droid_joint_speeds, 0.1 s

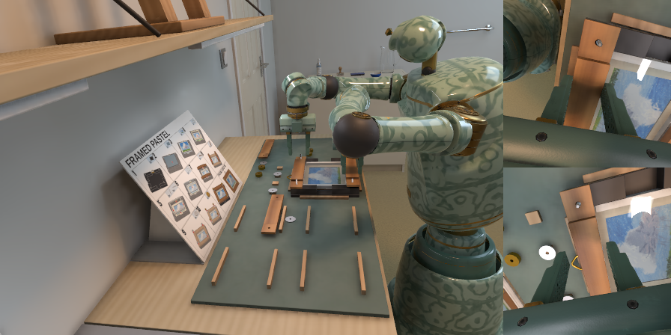R joints 109 5 -79 82 -133 126 123, 518 35 94, 1 2 -100, -100 -1 -1, 45. L joints 119 41 -90 139 137 -106 42, 355 131 68, 0 -1 -100, 100 0 0, 35. Torso joints 190. Base. Camera 414 1149 531, 22 -89 -40, -98 -19 -10

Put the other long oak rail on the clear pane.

[0.00, 0.00, 0.00, 0.00, 0.00, 0.00, 0.00, 0.59, -0.04, -0.03, -0.02, 0.01, -0.07, 0.02, 0.02, 0.76, 0.000, 0.000, 0.000, 0.00]
